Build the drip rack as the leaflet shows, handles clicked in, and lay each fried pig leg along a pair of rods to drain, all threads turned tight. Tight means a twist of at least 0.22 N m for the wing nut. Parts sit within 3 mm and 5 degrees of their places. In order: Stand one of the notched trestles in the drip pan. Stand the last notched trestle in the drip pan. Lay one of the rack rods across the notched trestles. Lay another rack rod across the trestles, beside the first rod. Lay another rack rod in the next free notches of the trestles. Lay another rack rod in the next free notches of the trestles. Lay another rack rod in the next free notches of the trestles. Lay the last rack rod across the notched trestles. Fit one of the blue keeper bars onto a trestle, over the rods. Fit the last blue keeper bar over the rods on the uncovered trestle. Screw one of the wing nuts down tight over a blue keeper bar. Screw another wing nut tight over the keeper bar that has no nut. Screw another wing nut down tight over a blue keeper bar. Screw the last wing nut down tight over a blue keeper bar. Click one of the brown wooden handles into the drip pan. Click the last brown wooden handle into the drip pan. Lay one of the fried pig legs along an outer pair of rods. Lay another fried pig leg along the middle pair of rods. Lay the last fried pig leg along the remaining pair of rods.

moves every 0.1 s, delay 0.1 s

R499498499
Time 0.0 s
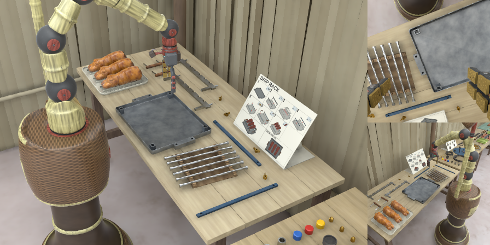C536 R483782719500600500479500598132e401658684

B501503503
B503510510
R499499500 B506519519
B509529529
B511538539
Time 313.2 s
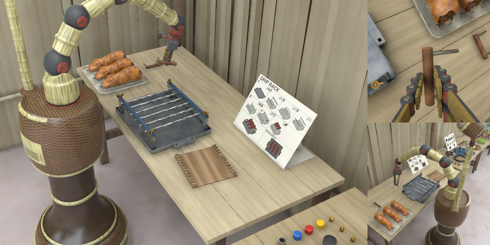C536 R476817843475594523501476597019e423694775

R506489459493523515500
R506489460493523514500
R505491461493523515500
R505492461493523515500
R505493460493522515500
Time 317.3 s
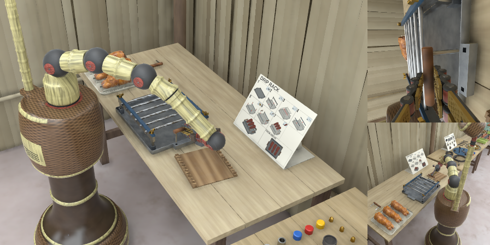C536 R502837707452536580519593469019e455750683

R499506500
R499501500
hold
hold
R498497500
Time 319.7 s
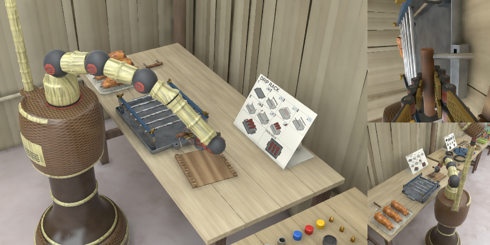C536 R502842707452536580518593469017e456755683

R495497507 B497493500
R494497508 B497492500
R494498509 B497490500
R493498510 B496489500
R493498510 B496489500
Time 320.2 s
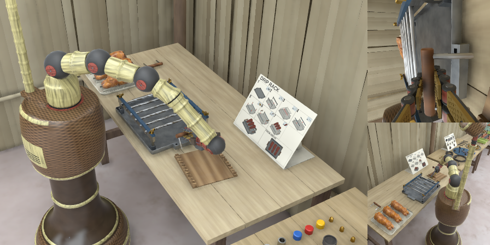C536 R502842707452536580518593469017e459752681

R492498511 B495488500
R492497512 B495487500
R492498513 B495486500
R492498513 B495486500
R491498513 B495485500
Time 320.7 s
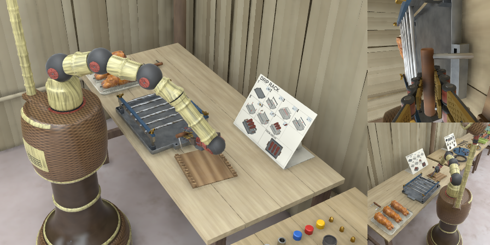C536 R502842707452536580518593469017e462747677

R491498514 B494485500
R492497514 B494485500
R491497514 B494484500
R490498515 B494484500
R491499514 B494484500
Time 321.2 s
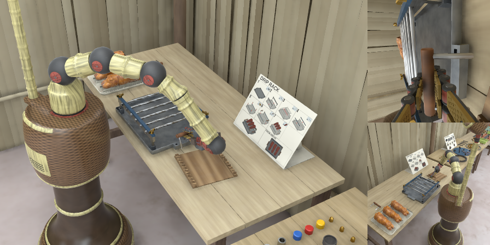C536 R502842707452536580518593469017e466741673

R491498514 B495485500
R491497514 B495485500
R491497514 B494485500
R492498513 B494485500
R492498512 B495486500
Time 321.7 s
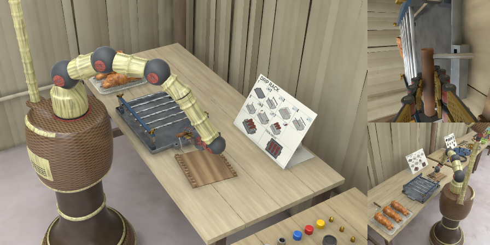C536 R502842708452536580518593469017e471737669

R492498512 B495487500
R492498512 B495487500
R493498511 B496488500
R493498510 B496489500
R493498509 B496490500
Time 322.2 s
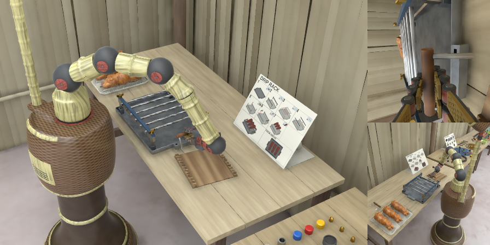C536 R502842707452536580518593469017e474734666

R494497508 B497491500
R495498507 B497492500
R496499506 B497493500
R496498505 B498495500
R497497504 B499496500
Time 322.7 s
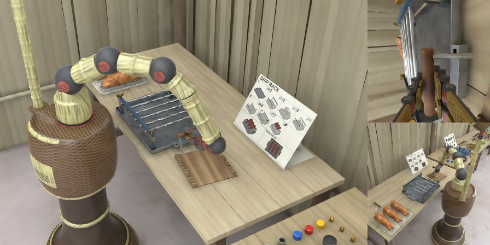C536 R502842707452535580518593469017e476732664

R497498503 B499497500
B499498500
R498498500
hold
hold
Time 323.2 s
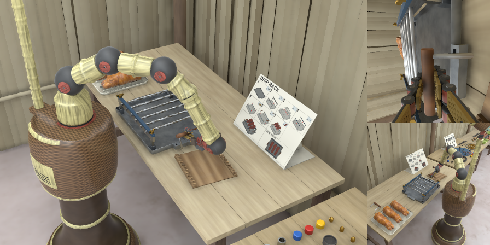C536 R502842707452535580518594469017e477732663

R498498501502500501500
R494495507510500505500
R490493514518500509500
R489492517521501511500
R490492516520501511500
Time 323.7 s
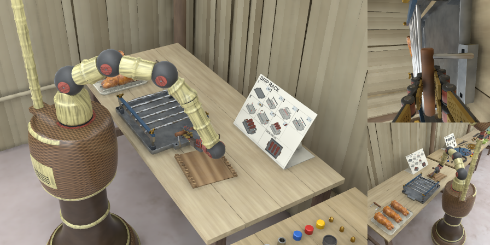C536 R500841710449521584511598482017e479739663

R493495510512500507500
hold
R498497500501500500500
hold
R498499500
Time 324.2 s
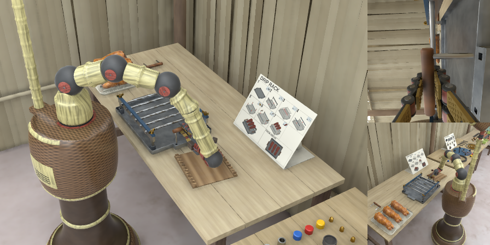C536 R498839714449500586500600500017e481750665

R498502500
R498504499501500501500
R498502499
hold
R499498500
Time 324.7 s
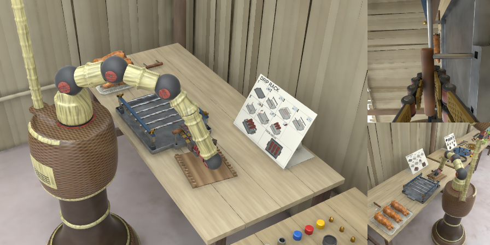C536 R497841714449498586499600502017e481752664

hold
R499499500
R499501500
R499503499
R499504499
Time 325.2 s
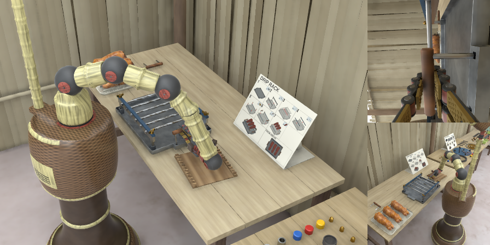C536 R497842714449498586499600502017e481753664

R498504500
R498502500
hold
hold
hold
R498499500500501500514
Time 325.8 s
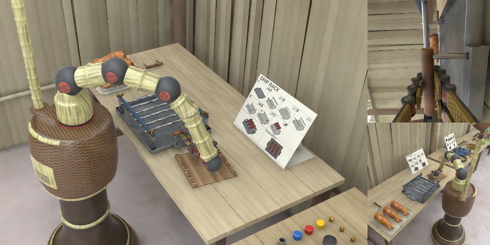C536 R498844714449498586499600502017e481755664

hold
R498498500500500500500
hold
R499498500
hold
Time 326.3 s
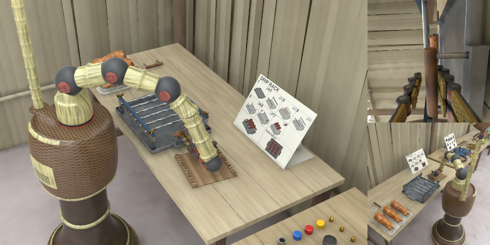C536 R497844714449498586499600502031e481755664

R501498497495500497500
R504499491486500492500
R507498486480500488500
R507498485478500487500
R506498488483500490500
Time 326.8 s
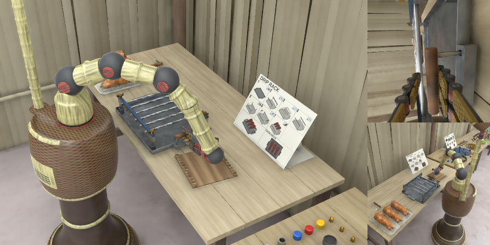C536 R500844710451523584512597481031e479743663

R503498494
hold
hold
hold
hold
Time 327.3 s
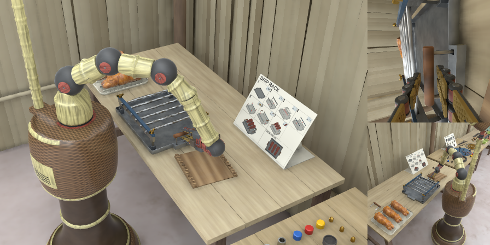C536 R502844708453535581518594470031e477734663

hold
hold
R499499500499500500500
hold
hold
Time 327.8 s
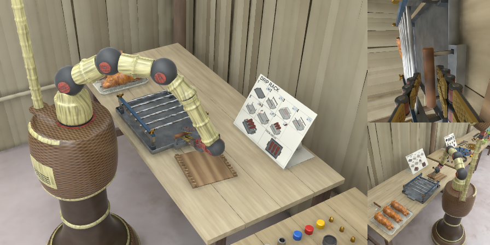C536 R502844708453535581518594470031e477733663

R498498500
hold
R499498500500500500479
R499498500
hold
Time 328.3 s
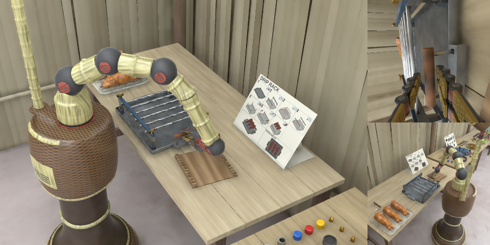C536 R502844708452535581518594470031e477733663

hold
hold
hold
hold
hold
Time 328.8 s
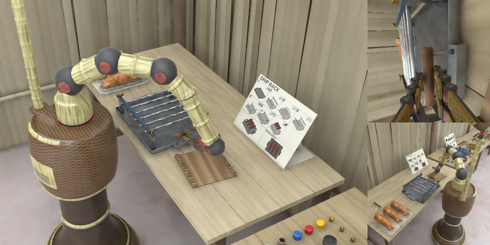C536 R501844708452535581518594470019e477733664

hold
hold
hold
R499501500
R499504501
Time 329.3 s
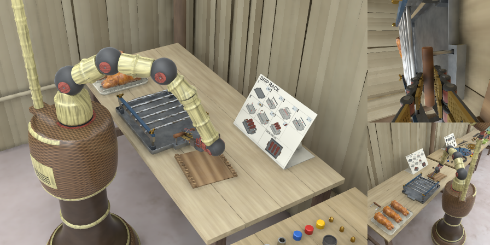C536 R501844708452535581518594470018e477733664

R499505501
R498506501500500499500
R499507501
hold
R498504502
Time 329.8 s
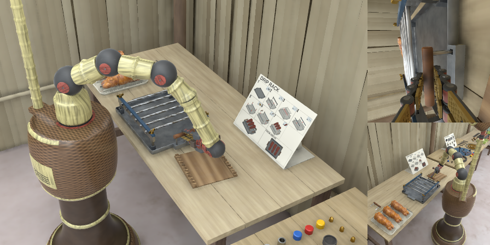C536 R502845707452533581517594472018e478736663

R498500502
R498498502
R498496502
hold
hold
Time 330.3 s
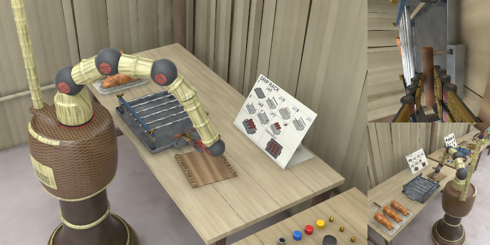C536 R502845708452535581518594470018e477734663

R498496502500500500515
hold
hold
hold
hold
hold
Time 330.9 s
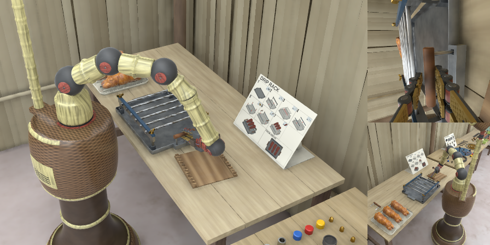C536 R501844708452535581518594470027e477733664

R499498499
hold
R501495496
R506487487500500499500
R509475488500499498500
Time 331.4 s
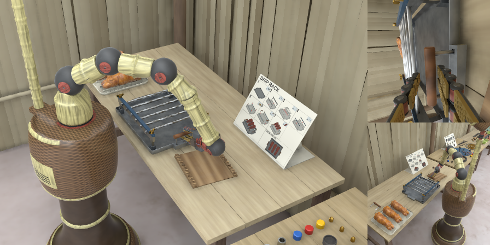C536 R502843707452535581518594470034e477733663

R506460506499496496500
R500454529499492493500
R496460546499487490500
R494473553500483486500
R494483549502482483500
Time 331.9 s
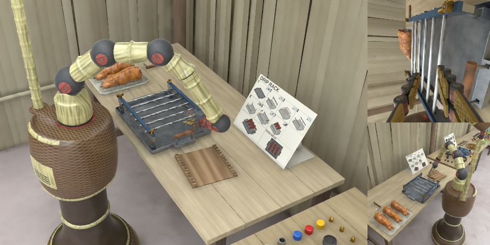C536 R503824719446543573534590472034e474716673

R494489543504481481500
R494492538504481480500
R495493537505481480500
R495495537505480480500
R495497538505480481500
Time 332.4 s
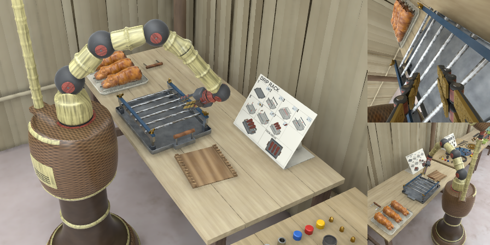C536 R501820742441559555570571498034e469705694

R494498538506480481500
R494498537506479482500
R494498537506479482500
R495499537506479482500
R495500537507478483500
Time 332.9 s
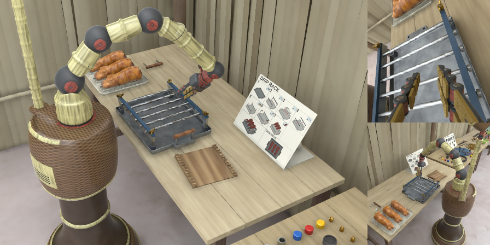C536 R498820763445574540583542537034e462699710

R495501538507478484500
R495502538507478484500
R495502538507478484500
R494503537507478485500
R494503538507478485500
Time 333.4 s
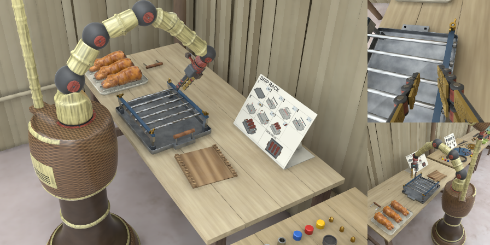C536 R495822784454584528567511574034e455698725

R495504538507477485500
R495504538507477485500
R494505538507477486500
R494506538507477486500
R495507538507476486500
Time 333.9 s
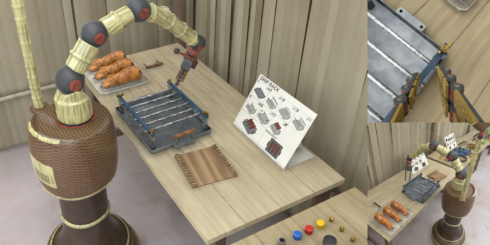C536 R492825805467592522528487595034e448699738

R495507539507476486500
R494509539507477486500
R494511539507476486500
R495513542506476487500
R495518546506479488500
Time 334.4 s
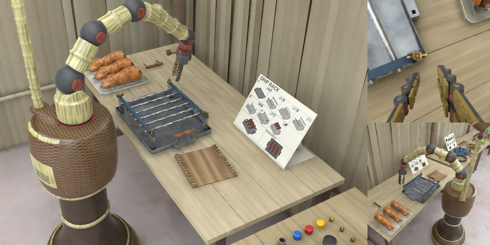C536 R489831828481596522477474594034e442704750

R494523547505484491500
R494527541504489494500
R496529529503494497500
R497525516
R499512505501500500500
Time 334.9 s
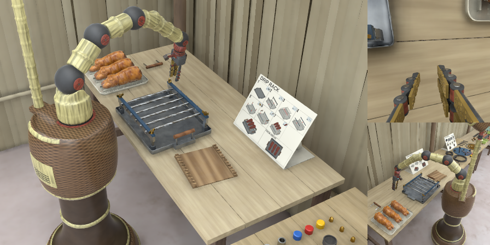C536 R486846850487596524453473584034e440720763

hold
hold
hold
hold
hold
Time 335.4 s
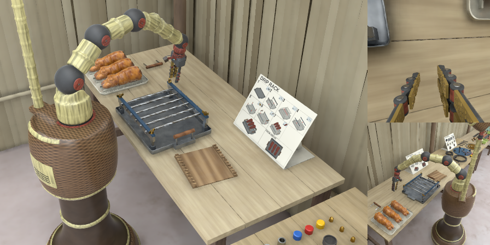C536 R486847850487596524453472584034e440723765

R501499498
R502499497
hold
hold
hold
